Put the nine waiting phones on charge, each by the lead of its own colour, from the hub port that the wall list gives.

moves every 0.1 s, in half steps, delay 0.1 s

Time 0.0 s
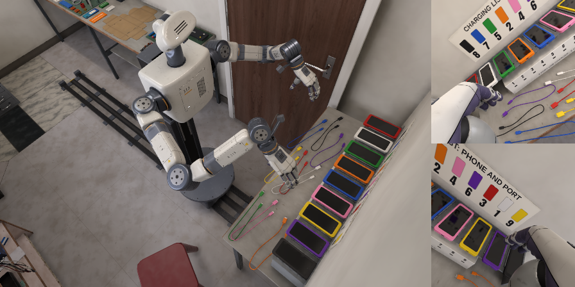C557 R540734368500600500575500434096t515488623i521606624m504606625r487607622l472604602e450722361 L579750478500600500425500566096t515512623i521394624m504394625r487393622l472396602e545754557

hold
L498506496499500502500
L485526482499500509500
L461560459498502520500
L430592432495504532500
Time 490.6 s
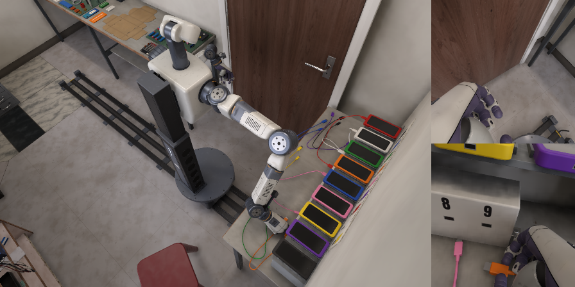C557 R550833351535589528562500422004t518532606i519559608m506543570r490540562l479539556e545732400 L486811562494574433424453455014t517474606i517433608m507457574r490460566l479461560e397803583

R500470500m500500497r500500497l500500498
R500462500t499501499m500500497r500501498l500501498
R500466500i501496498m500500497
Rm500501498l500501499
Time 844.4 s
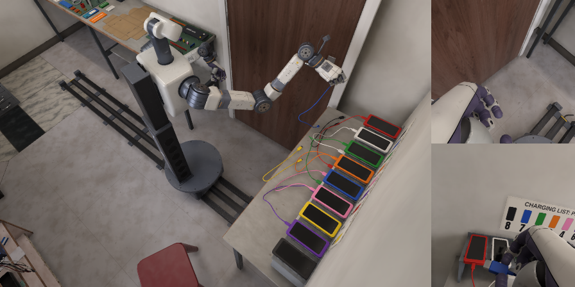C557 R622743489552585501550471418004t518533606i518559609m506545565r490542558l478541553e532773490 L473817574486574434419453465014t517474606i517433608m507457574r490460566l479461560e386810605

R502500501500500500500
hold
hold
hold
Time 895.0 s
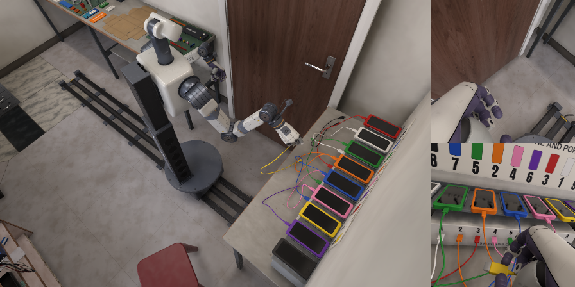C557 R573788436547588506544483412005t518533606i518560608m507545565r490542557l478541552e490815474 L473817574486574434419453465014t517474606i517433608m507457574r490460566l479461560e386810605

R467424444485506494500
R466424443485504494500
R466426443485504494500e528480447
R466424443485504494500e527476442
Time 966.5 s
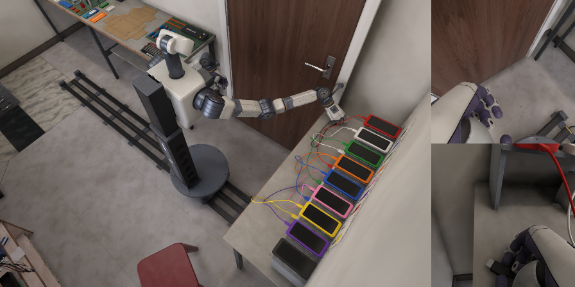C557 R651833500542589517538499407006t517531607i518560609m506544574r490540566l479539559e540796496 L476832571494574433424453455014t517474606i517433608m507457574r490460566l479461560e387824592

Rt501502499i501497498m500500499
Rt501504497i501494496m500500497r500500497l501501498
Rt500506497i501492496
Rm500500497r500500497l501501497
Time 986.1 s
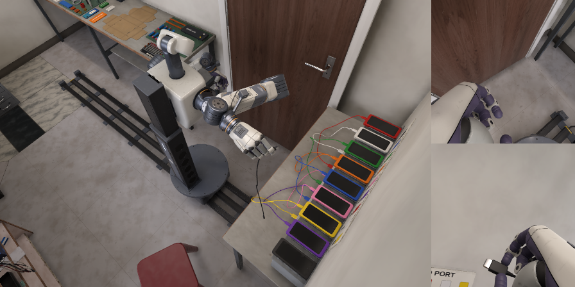C557 R525690362564570469533439428005t518533606i518560608m506544565r490542558l479541552e538702443 L476832571494574433424453455014t517474606i517433608m507457574r490460566l479461560e387824592

R475502467
R477500471
R478500474
R487500483
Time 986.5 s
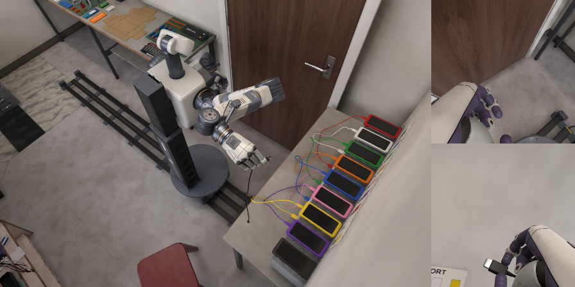C557 R519691354564570470533439428005t518533606i518560608m506544565r490542557l479541552e533699437 L476832571494574433424453455014t517474606i517433608m507457574r490460566l479461560e387824592

hold
hold
hold
R500500500
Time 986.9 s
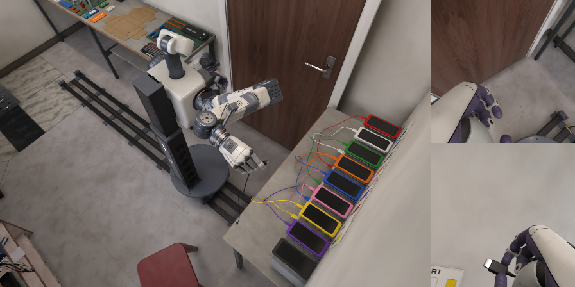C557 R518691352564570470533439428005t518533606i518560608m506544565r490542557l479541552e531698435 L476832571494574433424453455014t517474606i517433608m507457574r490460566l479461560e387824592

hold
hold
hold
R500500500500498500500
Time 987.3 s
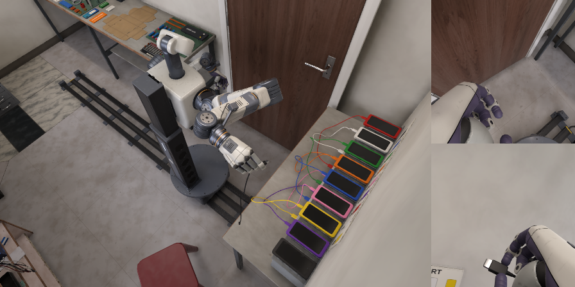C557 R518691352564570470533439428005t518533606i518560608m506544565r490542557l479541552e531698435 L476832571494574433424453455014t517474606i517433608m507457574r490460566l479461560e387824592

Re501504494
hold
hold
hold
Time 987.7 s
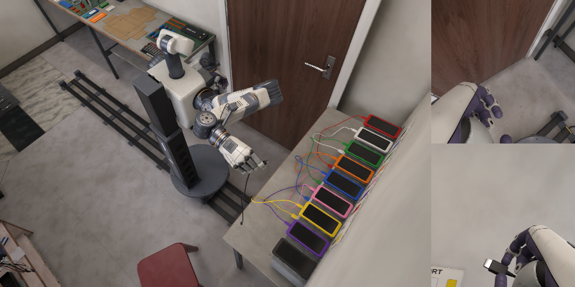C557 R518691352564570470534439429005t518533606i518560608m506544565r490542557l479541552e531699434 L476832571494574433424453455014t517474606i517433608m507457574r490460566l479461560e387824592

hold
hold
hold
hold
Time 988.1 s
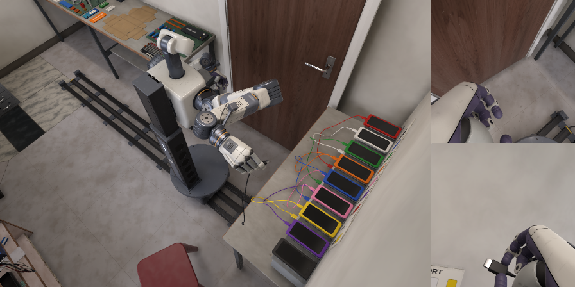C557 R518691352564570470534439429005t518533606i518560608m506544565r490542557l479541552e531699434 L476832571494574433424453455014t517474606i517433608m507457574r490460566l479461560e387824592

hold
hold
hold
hold
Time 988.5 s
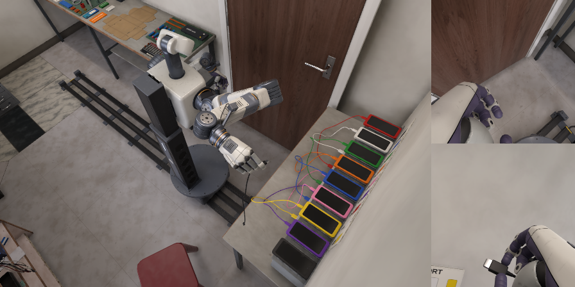C557 R518691352564570470534439428005t518533606i518560608m506544565r490542557l479541552e531699434 L476832571494574433424453455014t517474606i517433608m507457574r490460566l479461560e387824592

hold
hold
hold
hold
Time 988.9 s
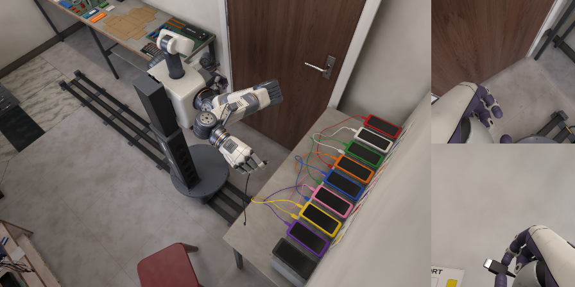C557 R518691352564570470534439428005t518533606i518560608m506544565r490542557l479541552e531699434 L476832571494574433424453455014t517474606i517433608m507457574r490460566l479461560e387824592

hold
hold
hold
hold
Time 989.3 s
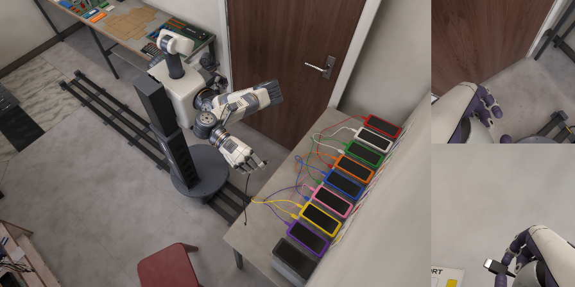C557 R518691352564570470534439428005t518533606i518560608m506544565r490542557l479541552e531699434 L476832571494574433424453455014t517474606i517433608m507457574r490460566l479461560e387824592

hold
hold
hold
hold
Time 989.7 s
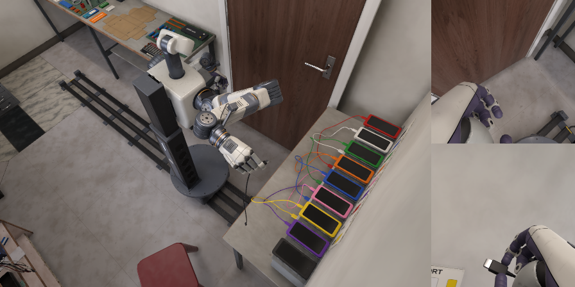C557 R518691352564570470534439428005t518533606i518560608m506544565r490542557l479541552e531699434 L476832571494574433424453455014t517474606i517433608m507457574r490460566l479461560e387824592

hold
hold
hold
R499536495503500502500
R497572489507500504500
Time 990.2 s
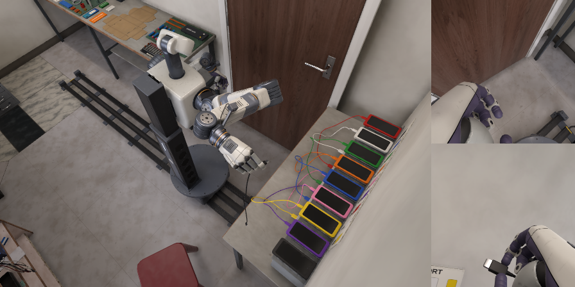C557 R518691352564570470534439428005t518533606i518560608m506544565r490542557l479541552e531699434 L476832571494574433424453455014t517474606i517433608m507457574r490460566l479461560e387824592

R500596488510502506500
R502596497511502504500
R511590520513506505500
R519580543513512505500r500500501e542522552
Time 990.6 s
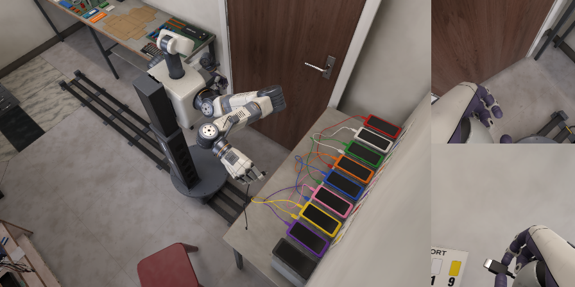C557 R518709350562574474535444424005t518533606i518560608m506544565r490542557l479541552e535706431 L476832571494574433424453455014t517474606i517433608m507457574r490460566l479461560e387824592

R528572560513516505500e546516580
R534566570513516505500t501503498i501495497m500500499r499500500e549524588
R534566570515520506500t501504498i501494497r499500499l500500499
R534566566516522504500t501505498m500501498r500501498
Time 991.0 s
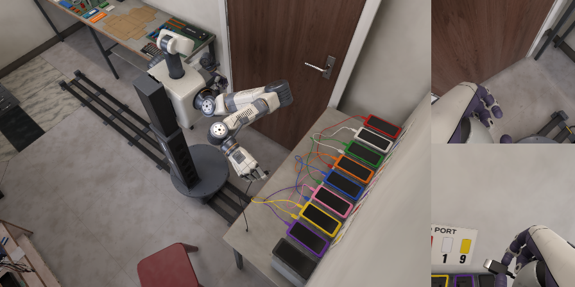C557 R522725362557578475528453416005t518533606i518559608m506544565r490542558l479541552e545711445 L476832571494574433424453455014t517474606i517433608m507457574r490460566l479461560e387824592

R535568564517526503500t500506497i501493496
R536568567517528503500i501492496
R536568567517530503500
R534570566517532503500
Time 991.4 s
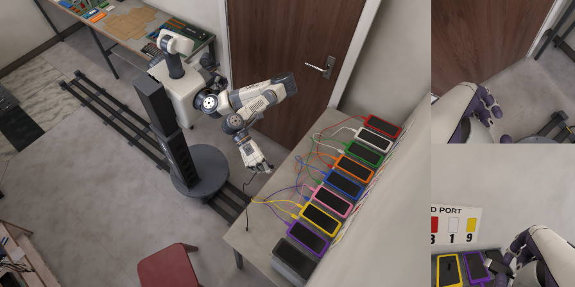C557 R530741377550583474510465407005t519533606i518559608m506545563r490543556l478541551e554726474 L476832571494574433424453455014t517474606i517433608m507457574r490460566l479461560e387824592

R534572561515532502500i501493496
R534572557515532502500i502492496
R536578546518532501500t500505497i501493496
R536584537518532501500t500506497
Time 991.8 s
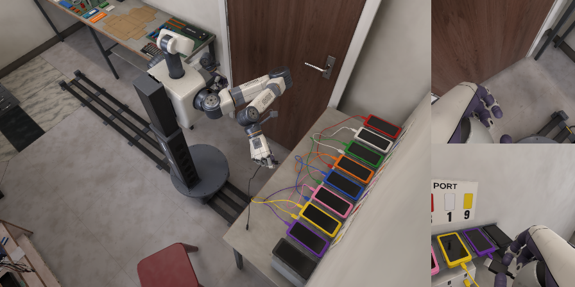C557 R536754388544586473491474404005t519533606i518559608m506545563r490543556l478541551e553738494 L476832571494574433424453455014t517474606i517433608m507457574r490460566l479461560e387824592

R535588523518532501500i501492496
R535592511517532503500i501493496e483568538
R535594499517530503500t499504498i501494497e492568514
R533594491515530502500t499505497
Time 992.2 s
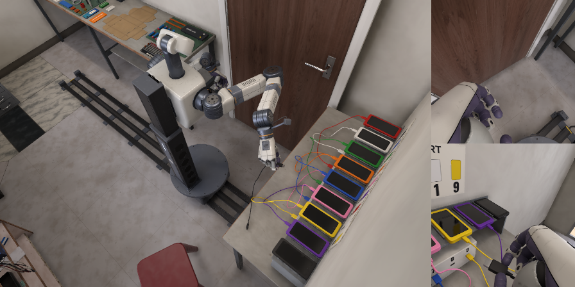C557 R543773394537589474469486406005t519533606i518559608m506545563r490543556l478541551e548752508 L476832571494574433424453455014t517474606i517433608m507457574r490460566l479461560e387824592

R531592486514528499500
R530590480512526500500t500505497i501493496
R529590473509524501500t500506497
R532590468504522500500t500505497
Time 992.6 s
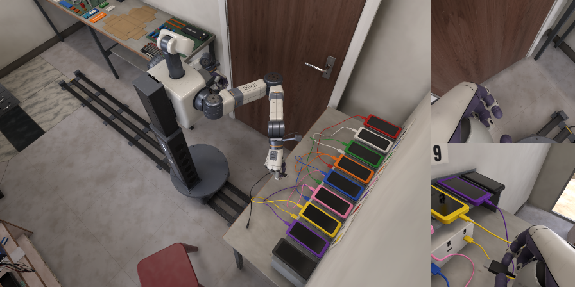C557 R549792391531592476451494413005t518533606i518560608m506545563r490543556l478541551e548762506 L476832571494574433424453455014t517474606i517433608m507457574r490460566l479461560e387824592

R530588464503518499500t500504498i501494497
R528586463501516498500t500503498
R520578461500510500500i501495498
R514568460i501495497
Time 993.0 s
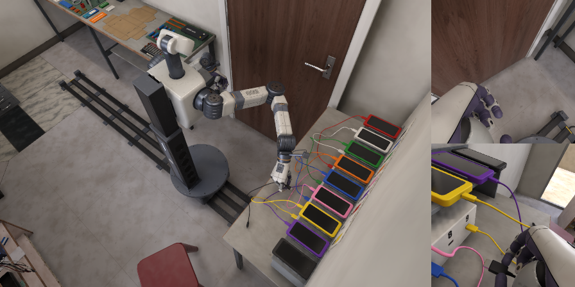C557 R556811384528593475440496420005t518533606i518559608m506545563r490543556l478541551e550771499 L476832571494574433424453455014t517474606i517433608m507457574r490460566l479461560e387824592

R508546458t500504498i501494497
R506526462t500505497i501493496
R502510476t500506497i501492496
Rt500503498i501495497
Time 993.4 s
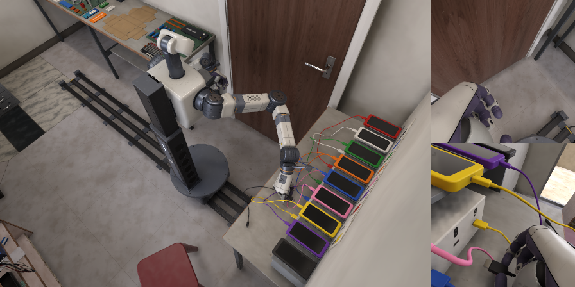C557 R558822376527593474438496422005t518533606i518560608m506545563r490543556l478541551e551777491 L476832571494574433424453455014t517474606i517433608m507457574r490460566l479461560e387824592

Rt500502499i501496498
Rm500499501r500500501
R500500500m500499502r500499501l500500501
hold
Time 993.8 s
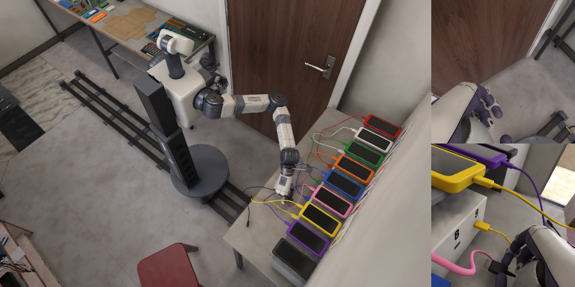C557 R558822375527593474438496421005t518533606i518560608m506545563r490543557l478541551e551777490 L476832571494574433424453455014t517474606i517433608m507457574r490460566l479461560e387824592

hold
hold
hold
hold
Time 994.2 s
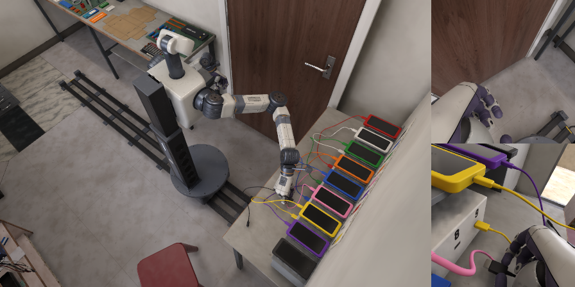C557 R558822375527593474438496421004t518533606i518560608m506544565r490542557l478541552e551778490 L476832571494574433424453455014t517474606i517433608m507457574r490460566l479461560e387824592

hold
hold
hold
hold
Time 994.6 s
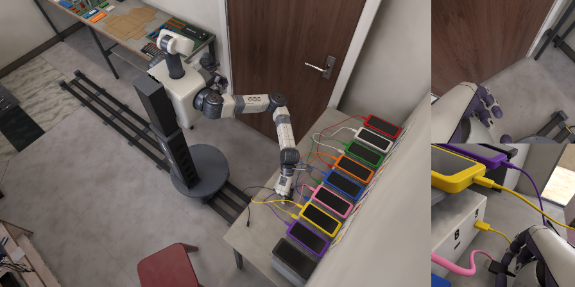C557 R558822375527593474438496421004t518533606i518560608m506544565r490542557l478541552e551778490 L476832571494574433424453455014t517474606i517433608m507457574r490460566l479461560e387824592

hold
hold
hold
hold
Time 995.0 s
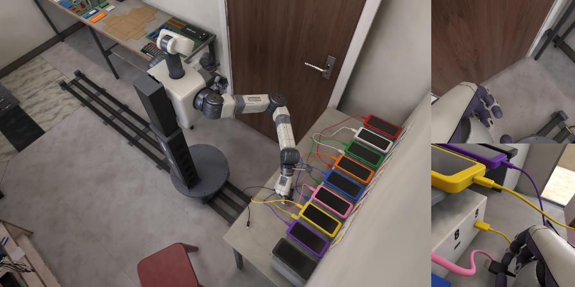C557 R558822375527593474438496421004t518533606i518560608m506544565r490542557l478541552e551778490 L476832571494574433424453455014t517474606i517433608m507457574r490460566l479461560e387824592

hold
hold
hold
hold
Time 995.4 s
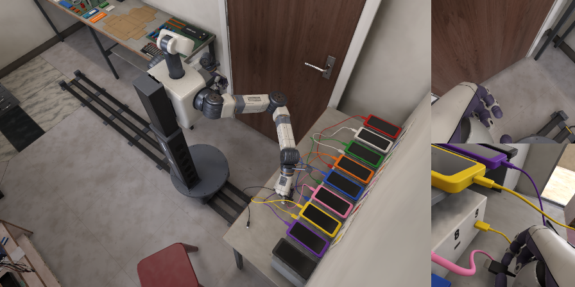C557 R558822375527593474438496421004t518533606i518560608m506544565r490542557l478541552e551778490 L476832571494574433424453455014t517474606i517433608m507457574r490460566l479461560e387824592

hold
hold
hold
hold
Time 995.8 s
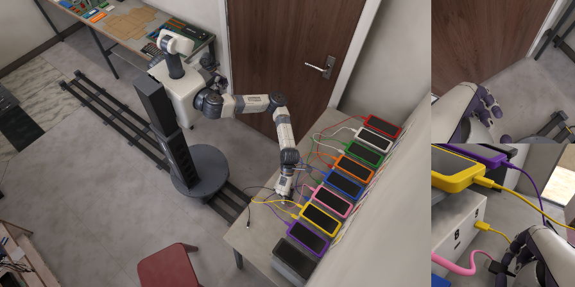C557 R558822375527593474438496421004t518533606i518560608m506544565r490542557l478541552e551778490 L476832571494574433424453455014t517474606i517433608m507457574r490460566l479461560e387824592

hold
hold
hold
hold
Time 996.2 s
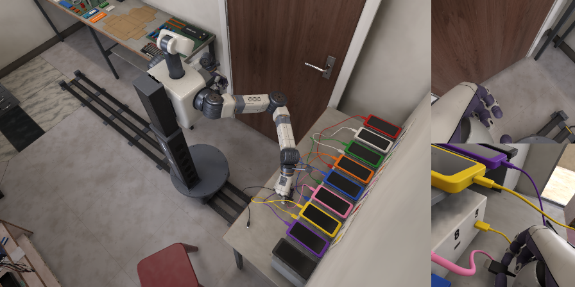C557 R558822375527593474438496421004t518533606i518560608m506544565r490542557l478541552e551778490 L476832571494574433424453455014t517474606i517433608m507457574r490460566l479461560e387824592

R519500479498502496500
R536498461496502495500
R538500457496502495500
R530500469498500496500
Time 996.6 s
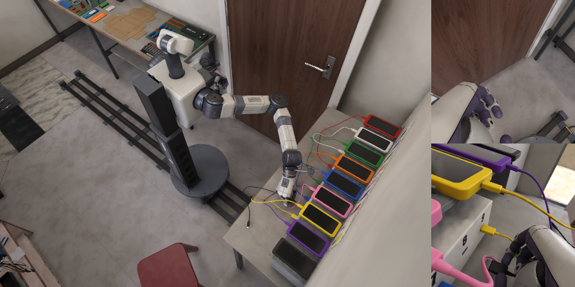C557 R562822371528592472437496422004t518533606i518560608m506544565r490542557l478541552e552778486 L476832571494574433424453455014t517474606i517433608m507457574r490460566l479461560e387824592

R516498484498500496500
R505498496
R500500500
hold
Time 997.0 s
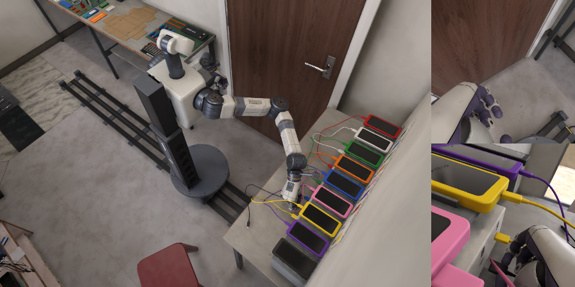C557 R566822366530591471437496422004t518533606i518560608m506544565r490542557l478541552e552779482 L476832571494574433424453455014t517474606i517433608m507457574r490460566l479461560e387824592

hold
hold
hold
hold
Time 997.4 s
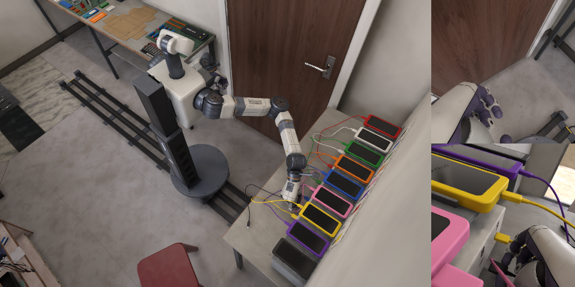C557 R566822366530591471437496422004t518533606i518560608m506544565r490542557l478541552e552779482 L476832571494574433424453455014t517474606i517433608m507457574r490460566l479461560e387824592

hold
hold
hold
hold
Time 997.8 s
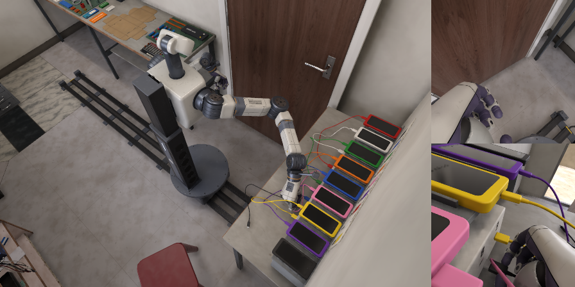C557 R566822366530591471437496422004t518533606i518560608m506544565r490542557l478541552e552779482 L476832571494574433424453455014t517474606i517433608m507457574r490460566l479461560e387824592

hold
hold
hold
hold
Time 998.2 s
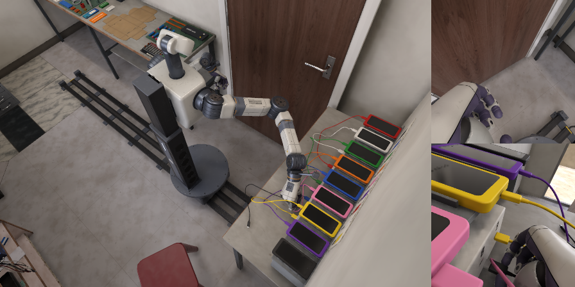C557 R566822366530591471437496422004t518533606i518560608m506544565r490542557l478541552e552779482 L476832571494574433424453455014t517474606i517433608m507457574r490460566l479461560e387824592

hold
hold
hold
hold
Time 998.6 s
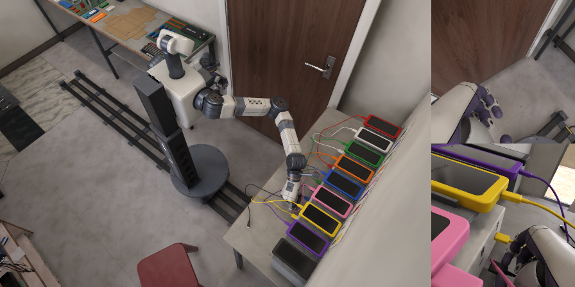C557 R566822366530591471437496422004t518533606i518560608m506544565r490542557l478541552e552779482 L476832571494574433424453455014t517474606i517433608m507457574r490460566l479461560e387824592

hold
hold
hold
hold
